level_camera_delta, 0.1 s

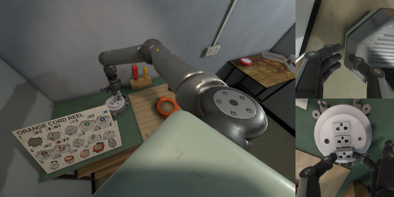R -239 637 526, -5 100 -7, -76 0 65, 31, tips 0 -26 145, 23 87 141, 0 23 146, -23 80 145. L -245 1102 -232, 0 100 1, 69 -1 72, 13, tips 0 17 145, 23 -15 147, 0 -15 147, -23 -15 147. Base. Head -46 52. Camera 1537, 0 79 62, 100 0 0

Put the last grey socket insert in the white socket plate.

R501501500500499500485t500509498i500502499m500487496r500500500 L500500500500500500501t500500500i500499500m500499500r500499500 B500500500
